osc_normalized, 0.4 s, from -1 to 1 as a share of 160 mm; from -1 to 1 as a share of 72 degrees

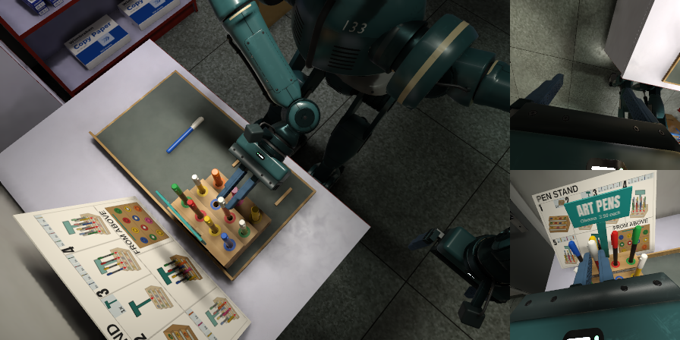R 521 104 208, 93 -2 -38, -1 -100 1, 13. L 337 474 188, 0 0 -100, 0 -100 0, 110. Base. Camera 598 267 824, -24 -25 -94, -70 72 -2

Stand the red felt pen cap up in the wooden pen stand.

[0.006, 0.002, -0.044, 0.000, 0.000, 0.000, 1.00, 0.000, 0.000, 0.000, 0.000, 0.000, 0.000, -1.00, 0.000, 0.000, 0.000]
